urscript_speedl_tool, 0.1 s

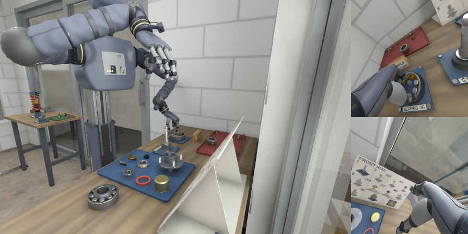R -49 7 541, 0 100 0, 74 0 -67, 96, tips 15 -12 123, 21 106 124, 4 106 125, -13 107 122, -28 104 102. L -12 363 1067, 0 100 0, -98 0 20, 12, tips 15 -28 125, 15 -67 126, 7 -44 69, -10 -41 61, -22 -40 56. Base. Camera 426, 0 24 97, 100 -2 0

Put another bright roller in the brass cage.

speedl(in_tool([0.000, 0.000, 0.000, 0.00, 0.00, 0.00]), a=5) # right
rq_move(0) # right
set_thumb([0.000, 0.000, 0.000]) # right
set_index([0.000, 0.000, 0.000]) # right
set_middle([0.000, 0.000, 0.000]) # right
set_ring([0.000, 0.000, 0.000]) # right
set_little([0.000, 0.000, 0.000]) # right
speedl(in_tool([-0.032, -0.145, -0.135, 0.00, 0.00, -0.04]), a=5) # left
rq_move(217) # left
set_thumb([0.000, 0.000, 0.000]) # left
set_index([0.000, 0.000, 0.000]) # left
set_middle([0.000, 0.000, 0.000]) # left
set_ring([0.000, -0.002, 0.009]) # left
set_little([0.000, 0.000, 0.000]) # left
set_base([0.000, 0.000, 0.00])
